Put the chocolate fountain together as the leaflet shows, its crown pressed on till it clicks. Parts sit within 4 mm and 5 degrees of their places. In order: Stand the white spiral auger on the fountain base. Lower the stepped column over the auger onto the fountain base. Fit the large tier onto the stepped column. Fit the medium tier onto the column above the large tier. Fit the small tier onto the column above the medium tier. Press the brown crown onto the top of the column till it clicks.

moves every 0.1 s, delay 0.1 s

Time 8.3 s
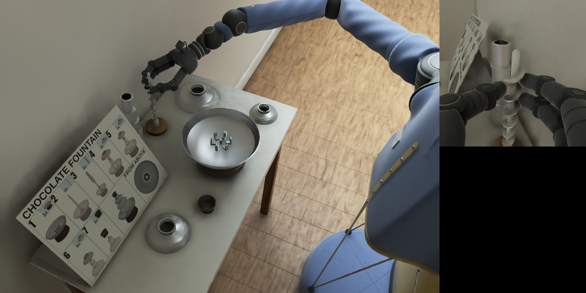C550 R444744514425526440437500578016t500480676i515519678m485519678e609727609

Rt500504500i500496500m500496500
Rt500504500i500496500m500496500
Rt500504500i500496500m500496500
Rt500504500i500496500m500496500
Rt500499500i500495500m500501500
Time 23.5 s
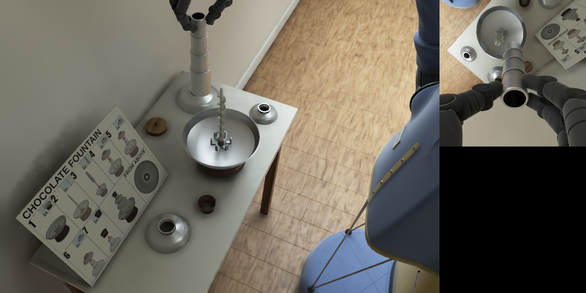C550 R486654474493599515406499467026t500476676i515521677m485527679e602579491

R505492497t500521492i500486495m500478492e502499492
R501497498e498501496
Re498501498
hold
hold
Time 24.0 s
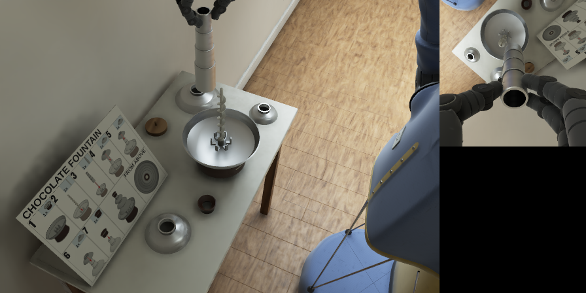C550 R488651474494599515405499468026t500475676i515521677m485527678e605577488

hold
R501498498
hold
R501498498
hold
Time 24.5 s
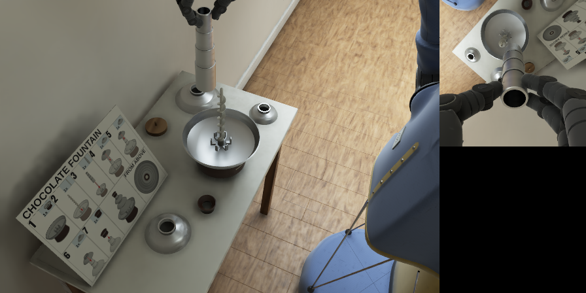C550 R488651474494599515405500468026t500475676i515521677m485527678e605577488

hold
R512498498
R523499499499500501500
R528500500e519496526
R526504500e516498521
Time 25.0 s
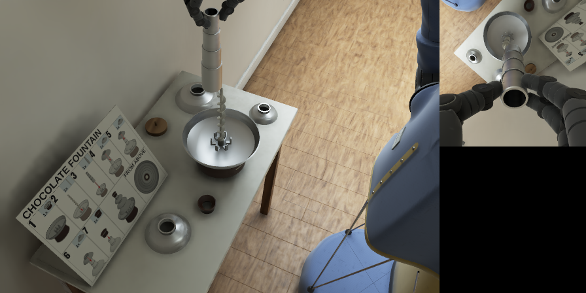C550 R494651474493599515405498468026t500475676i515521677m485526678e608576493

R515511498e505501519
R505515498e496504517
R500517498e493505515
R500515499e493506514
R502513498e494505513
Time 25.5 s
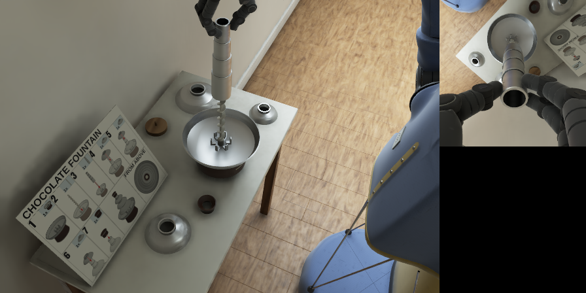C550 R499660474494599515405499468026t500475676i515521677m485526678e612577503

R502513498e494505512
R501516498e492506513
R500520499e491507515
R500528499e488509519
R501536499e485513523
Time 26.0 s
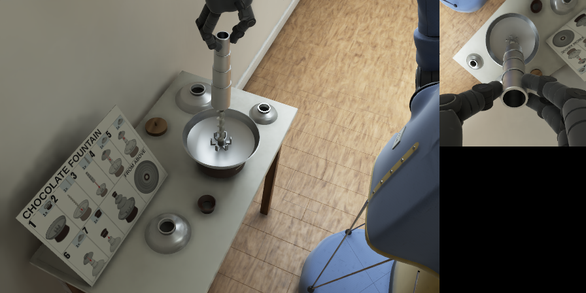C550 R500670474493599515405498468026t500475676i515521677m485526678e608580510

R501540499e483514524
R501541499499500500500e482515522
R501541498e481515520
R501540499e481516518
R501538498e481515516
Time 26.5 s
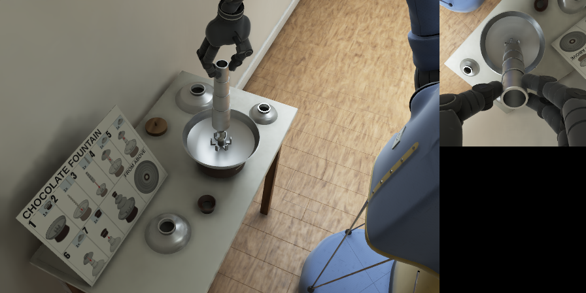C550 R500694474494599514405499468026t500475676i515521677m485526678e600587521

R501533498e483514513
R501524498e487511509
R502516499e490508507
R501510499e493506505
R501509498e493506504
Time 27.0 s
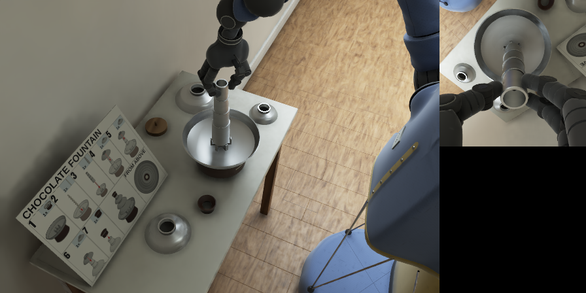C550 R500709474494599514405498468026t500475676i515521677m485526678e592593527

R501509498e493506503
R500507499e494505503
R500503499e496503502
R501500499
hold
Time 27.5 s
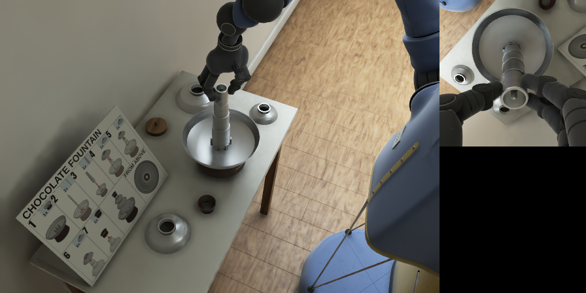C550 R500713474493599514405498468026t500475676i515521677m485526678e590594528

hold
R501498499
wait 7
Rt500514495i500490496m500484495
R500500498t500504499i500497499m500495499
R500501498t500499500i500501500m500501500
Rt500498500i500502500m500502500
Rt500497500i500504500m500503500
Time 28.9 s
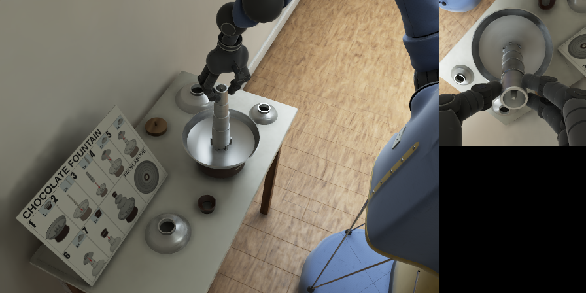C550 R500713474493599514405498468029t500473676i515522677m485528679e590595528

Rt500496500i500506500m500504500
Rt500494500i500508501m500505500
Rt500496500m500502499
hold
hold
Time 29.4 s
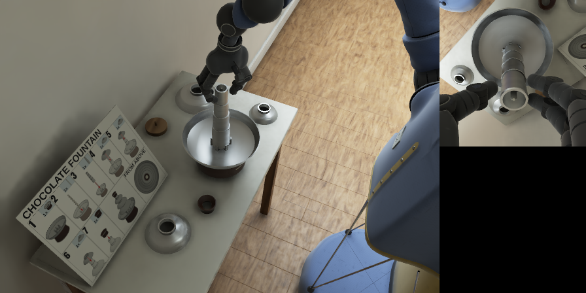C550 R500714474493599514405498468041t500467676i515530678m485532678e590595528

Ri500502500
hold
R501498499
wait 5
R500499499
hold
hold
R501497499
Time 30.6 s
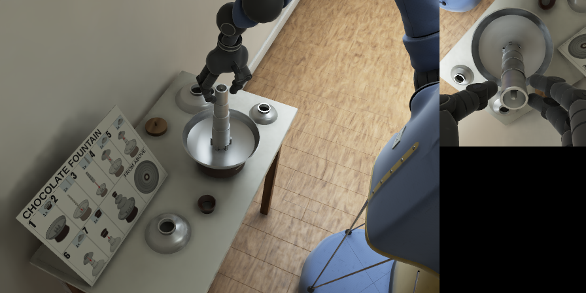C550 R500713474493599514405498468042t500467676i515532678m485532678e590595528

R501486499
R501473500t500495500i500505500m500505500
R499466509t500489500i500510500m500510500e516490496
R496469520e516492500
R491489532499500499500e507501512
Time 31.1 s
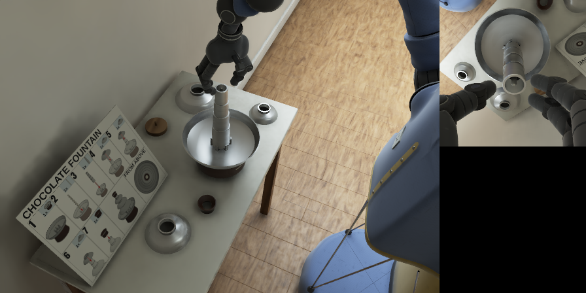C550 R499704476493599514405498468050t500463676i515536678m485535678e594592527

R489514540e497511523
R488529542499500499500e492517527
R489532539e486526534
R490532537499500500500e484532539
R490532537499500500500e487529534
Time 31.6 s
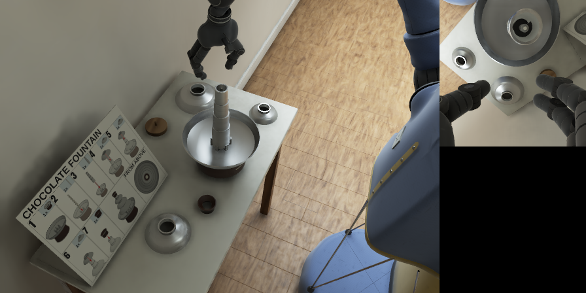C550 R494711497495599511405499468062t500457676i515542678m485541678e594598540

R490533538e490524527
R490533537500500500500e491522523
R490533537499500499500e489530529
R489532538e488537534
R490533538499500500500e490533529
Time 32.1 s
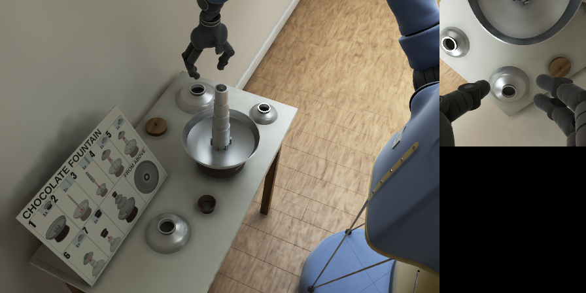C550 R488730518497600509405500468063t500457676i515542678m485541678e588613556

R490533538499500500500e493527522
R490532536499500500500e492532524
R490532536e491538527
R490533537500500500500
R491533533499500500500
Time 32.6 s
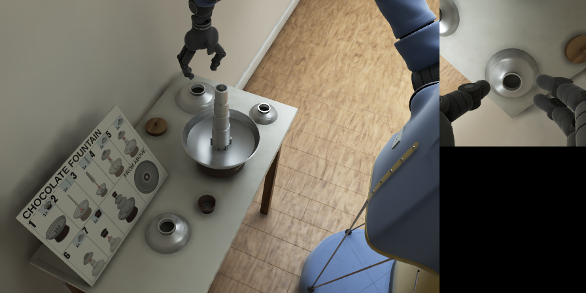C550 R483749540498600506405500468063t500457676i515542678m485541678e584630570

R494528520e493528515
R498522509e493529515
R500512502e495520510
hold
hold
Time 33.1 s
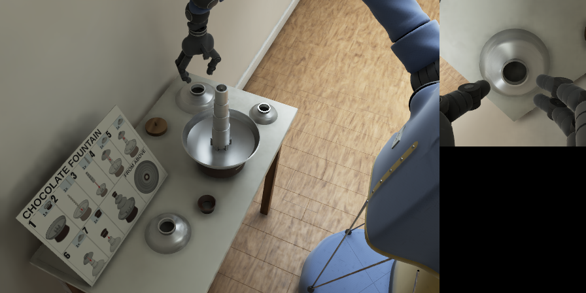C550 R480763550498600505405500468063t500457676i515542678m485541678e582643578

hold
R500508498
R499518498
R499524498
R499525498
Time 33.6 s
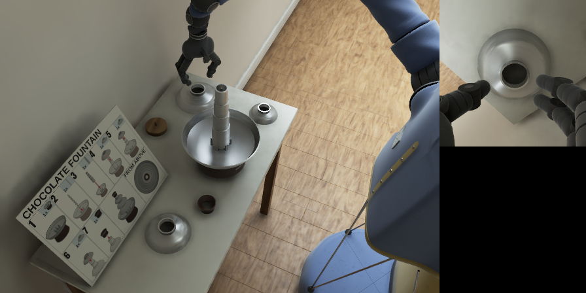C550 R480769550498600505405500468063t500457676i515542678m485541678e580647579

R500522498500499500500e491513501
R500517498
R500512498
R501509499e496516505
Re498513505
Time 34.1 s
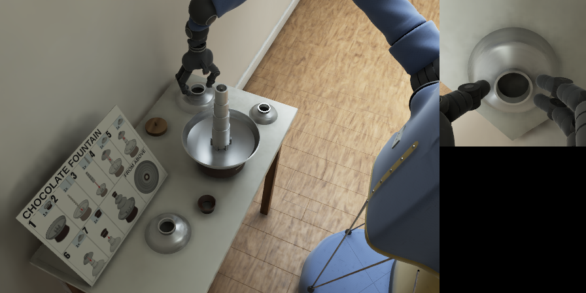C550 R480780550499600505405500467063t500457676i515542678m485541678e577653580

hold
R501498499
Rt500504500i500496500m500496500
Rt500511500i500489500m500490500
Rt500504500i500497500m500498500
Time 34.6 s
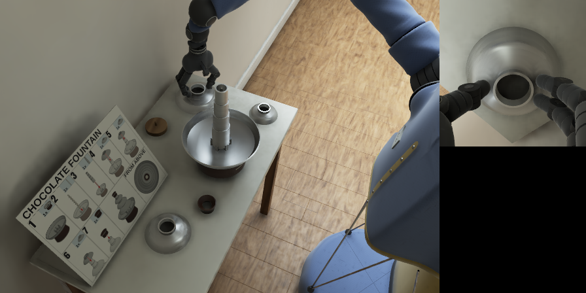C550 R480780550498600505405500467062t500457676i515541678m485541678e577654581

Rt500502500i500498500m500498500
Rt500502500i500499500m500499500
Rt500508498i500494499m500493499
Rt500514497i500490498m500489498
Rt500516496i500489498m500487498
hold
Ri500489498
hold
Ri500490498
hold
R500496499
R501485498
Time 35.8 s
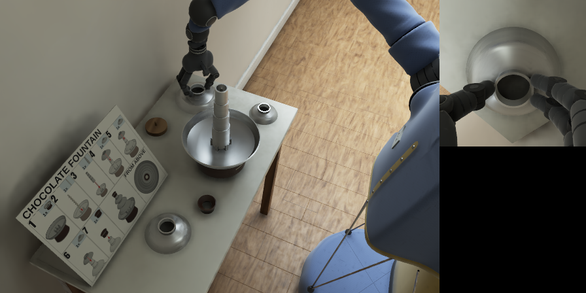C550 R480780550498600505405500467049t500463676i515534678m485536678e577654581

R501472497
R503460490e505481493
R505451481e506476490
R507450475e505476489
R508452473e504477488
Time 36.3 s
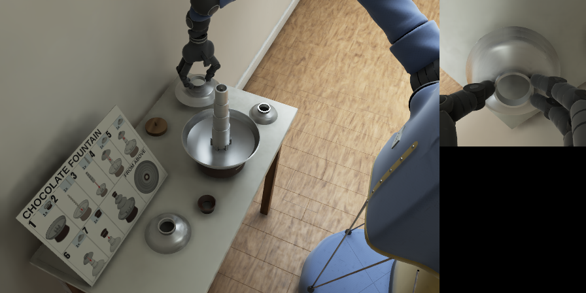C550 R481765546498600505405500467049t500463676i515534678m485536678e581646579

R508452472e504477487
R508452472e505469481
R508453472e507462476
R508452472e507467477
R508453473e507473480
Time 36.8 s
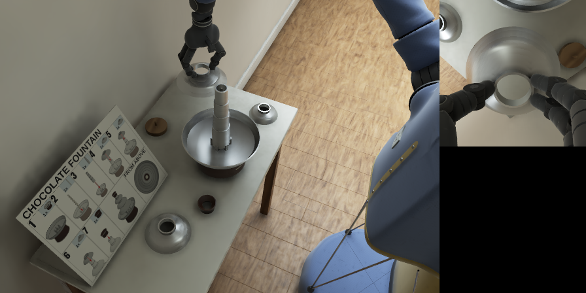C550 R484739531498600505406500467049t500464676i515534678m485536678e585628569

R508453472500501500500e510466473
R508453472e511466471
R509452472e510471474
R509452472e513467469
R508454471e513468467
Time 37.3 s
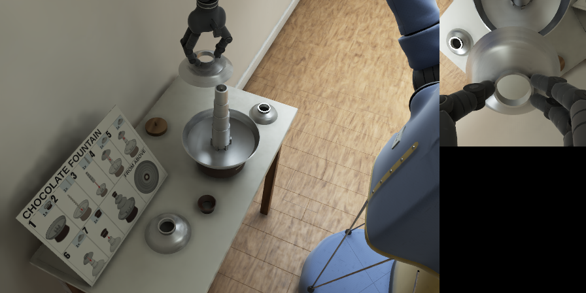C550 R488714516498600506405499468049t500464676i515534678m485536678e591610556

R509457467e509476472
R511465462e504484478
R513476455e500488481
R514488450e496493483
R515495448500500500500e494495484
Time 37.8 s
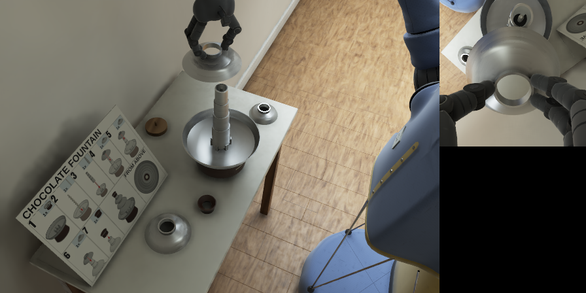C550 R493694497497600505405499468049t500464676i515534678m485536678e596597541

R515499449e492498486
R511508461e489503493
R507518475e487508501
R504522488
R502521496
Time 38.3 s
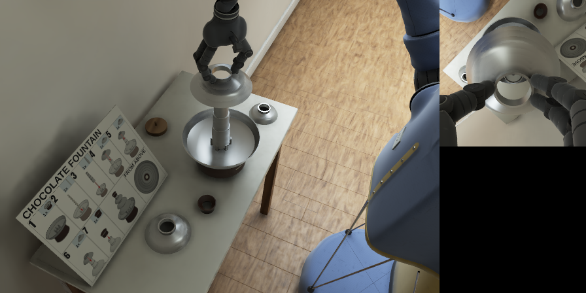C550 R499697475497600506405499468049t500464676i515534678m485536678e592596534

R501512499
hold
hold
Rm500487497
hold
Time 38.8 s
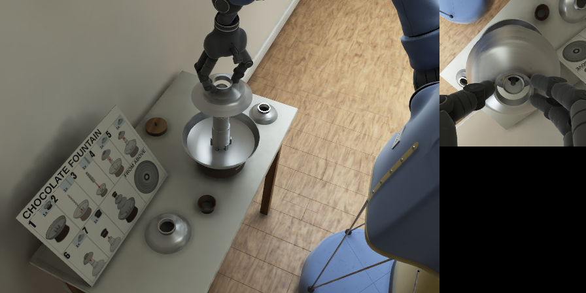C550 R500703474497600505405499468049t500464676i515534678m485536678e589599537

R500501500
R500505500501500501500
R500514500
R500525499501500501500e489510507
R500532499e486513508
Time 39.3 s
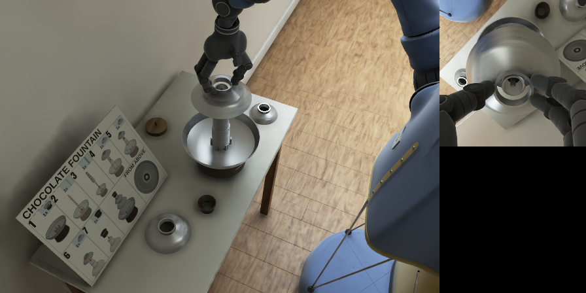C550 R499706474497600506405499468049t500463676i515534678m485536678e588600538

R500534499e485516509
R500533499e485517509
R501531499e486516508
R501525499e488513507
R501517498e491510505
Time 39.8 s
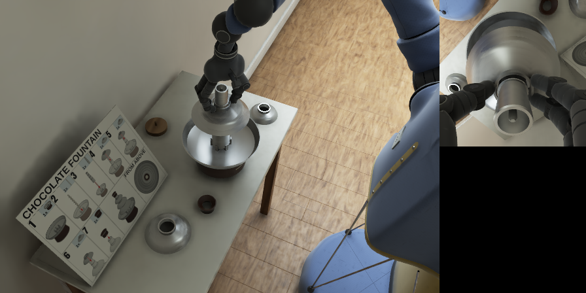C550 R499725475496600507405499468049t500463676i515534678m485536678e581608541

R501511498e493508504
R501510499e494507504
R501509499501500501500e494505501
R501509499502500502500e494504497
R501507498505500503500e495498489
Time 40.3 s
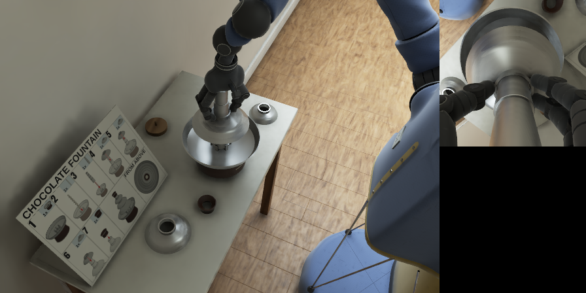C550 R499733475496600507405498468049t500463676i515534678m485536678e577611543

R501504497510500506500
R502503496513500508500
R503503496515500509500
R502504497513500508500
R501505497509500506500t500514497i500489498
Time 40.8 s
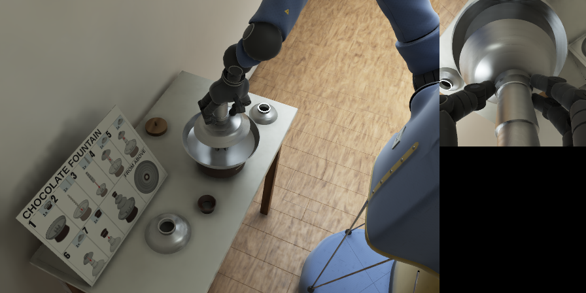C550 R500736474485596525406494467046t500465676i515533678m485533678e574606529

R500508499506500504500
R500513499
R500515499e490506495
R500512500501500500500e493505497
R501506500
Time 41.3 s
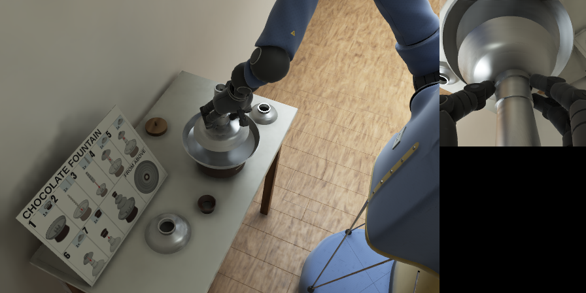C550 R500741474480592534406492467046t500464676i515532678m485533677e569606521

hold
R500501500
hold
R500501500500500500500
Rt500508498i500495499m500495499
Rt500501500i500499500m500499500
R500500500t500498500i500501500m500502500
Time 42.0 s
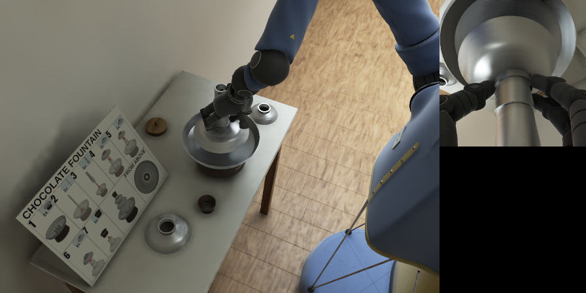C550 R500743474479591535406492467047t500464676i515532677m485533677e569606520

R500499500t500497500i500503500m500503500
Rt500497500i500504500m500504500
R501498499t500493500i500510500m500508500
Rt500492500i500510500m500508500
Rt500495500
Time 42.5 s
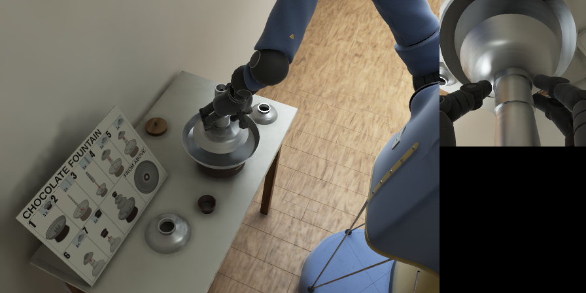C550 R500743474479591535406492467059t500458677i515539678m485539678e569606521

Ri500504500
R502495494
R505488487
R508482476
R511479465e504488477
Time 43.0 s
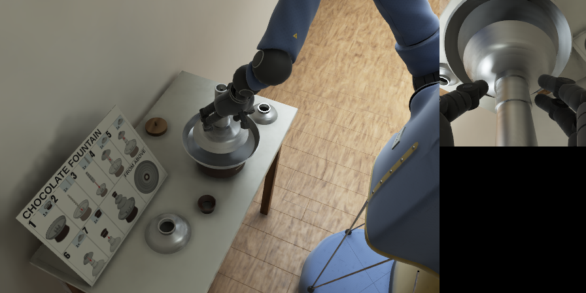C550 R501740471479591535406492467068t500454676i515545678m485544678e570605519

R508482459499500499500t500505500i500495500m500496500e500490473
R500488455498500498500e492498474
R487500457496500497500t500505500e482509479
R475511462494500496500t500502500i500499500m500499500e475519484
R470518466493500496500t500507499i500496500m500495500e471524489
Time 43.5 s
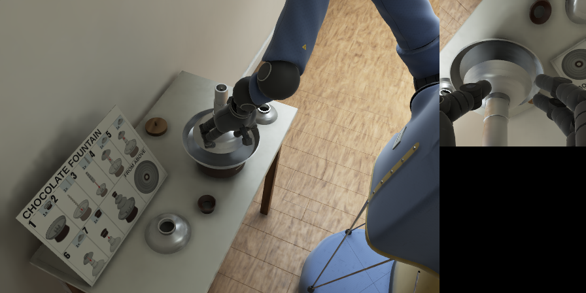C550 R499735448482593531406493467059t500459677i515540678m485540678e567602505

R469520466492500496500t500503499i500498500m500498500e470526490
R469518467492499496500t500508499i500494500m500494500e472526489
R468518466492499497500t500497501i500500501m500501501e472528488
R468519466493500497500e472529486
R468520466493500497500i500503500m500503500e473530485
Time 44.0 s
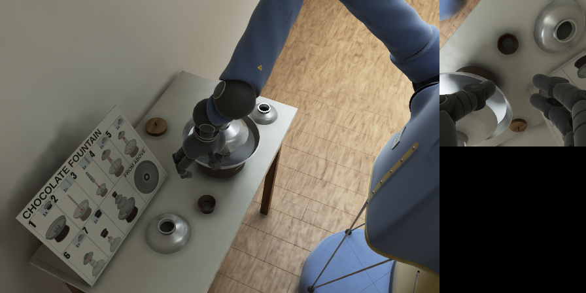C550 R482745430491598518405497468051t500463676i515537678m485537678e552616497

R468520466492499497500e475531484
R468519466492499496500e476532483
R468519468492500497500e476532482
R470520469493500497500
R477521476494500498500
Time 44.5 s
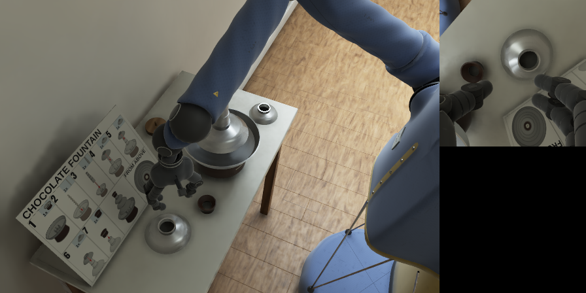C550 R464757412499600504405500468057t500460677i515539678m485539678e538631486

R487521486
R496515495
R500506499
hold
hold
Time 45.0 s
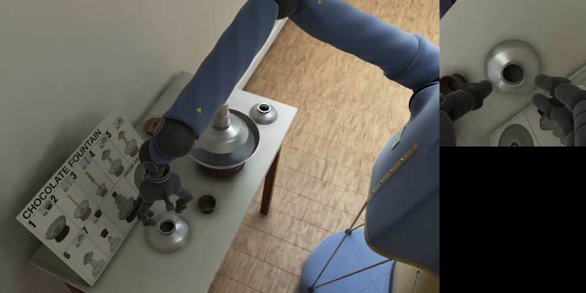C550 R458765407500600500405500468057t500460677i515539678m485539678e532641482

hold
hold
R501499500
R501499501
hold
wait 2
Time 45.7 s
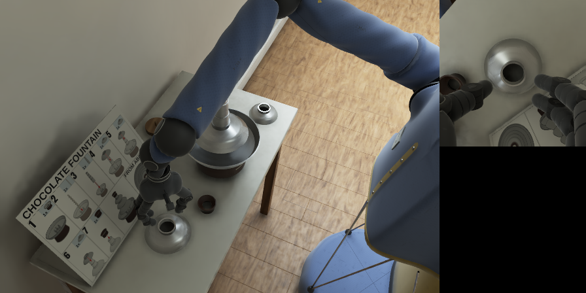C550 R459765407500600500405500468057t500460677i515539678m485539678e532641483

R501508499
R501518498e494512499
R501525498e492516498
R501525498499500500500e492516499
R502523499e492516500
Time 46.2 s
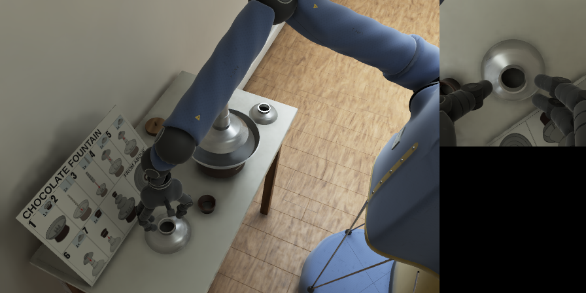C550 R459773407500600500405500468057t500460677i515539678m485539678e530645482

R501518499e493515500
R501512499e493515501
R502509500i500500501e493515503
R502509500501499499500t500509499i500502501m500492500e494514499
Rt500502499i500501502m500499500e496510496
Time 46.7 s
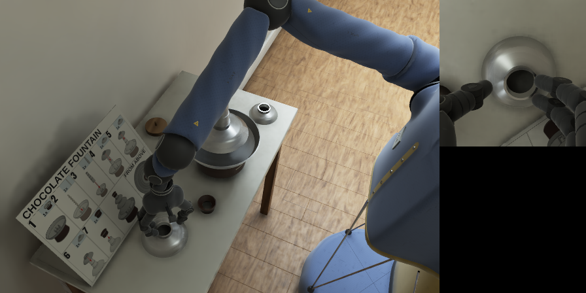C550 R459780406498600499405498468057t500460677i515539676m485539678e528651485

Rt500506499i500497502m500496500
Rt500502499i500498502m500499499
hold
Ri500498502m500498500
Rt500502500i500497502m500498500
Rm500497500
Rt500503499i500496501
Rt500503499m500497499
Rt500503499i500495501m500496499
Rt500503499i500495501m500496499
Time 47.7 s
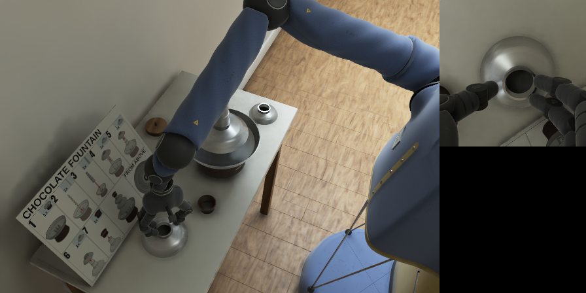C550 R458780406498600498405497468044t500469675i515537675m485535677e527652486

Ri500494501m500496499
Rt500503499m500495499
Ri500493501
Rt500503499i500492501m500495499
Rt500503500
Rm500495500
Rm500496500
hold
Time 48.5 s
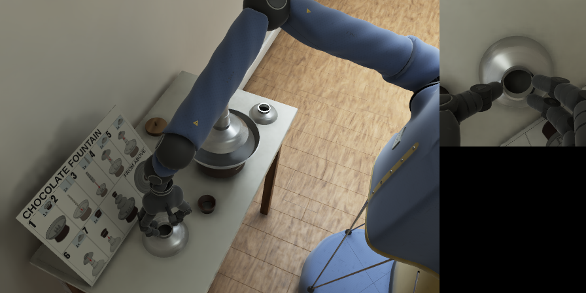C550 R458780406498600498405498468035t500475674i515535675m485531677e527652486

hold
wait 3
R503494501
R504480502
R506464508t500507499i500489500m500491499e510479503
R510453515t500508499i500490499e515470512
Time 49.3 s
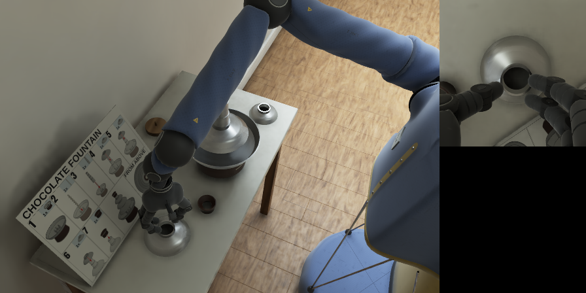C550 R459775407500600499405499467031t500476674i515530676m485528676e528650485

R511461517t500494503i500500502m500501502e514475514
R506482510i500503502
R502497501i500505502
hold
hold
